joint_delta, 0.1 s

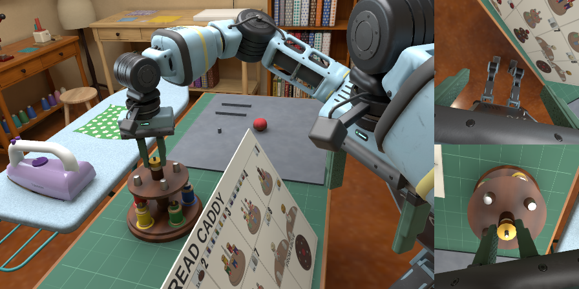R joints -17 135 48 81 120 -86 130, 562 -371 166, 0 0 -100, 96 -28 0, 27. L joints 143 18 -64 102 -59 115 -83, 362 54 299, 0 0 -100, 0 -100 0, 110. Torso joints 356. Base. Camera 618 301 592, -25 -82 -52, -94 33 -7

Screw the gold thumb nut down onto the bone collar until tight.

R520516458499527522757496 L500499500499499500499500 B500500500
